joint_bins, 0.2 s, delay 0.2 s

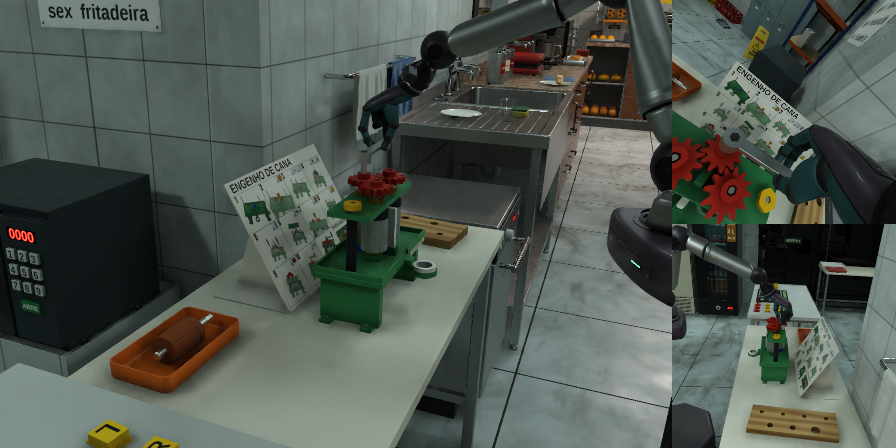R joints 57 32 34 87 -21 29 2, 579 -301 1067, 2 -3 -100, 93 -36 3, 12, tips 15 34 124, 24 61 125, 6 62 125, -10 42 56, -22 42 50. Torso joints 693. Base. Camera 612 1075 1380, 4 -94 -34, -100 -5 1

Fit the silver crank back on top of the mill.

128 128 128 128 128 128 128 0 128 128 128 128 128 128 128 128 128 128 128 128 128 128 128 128 128 128 128
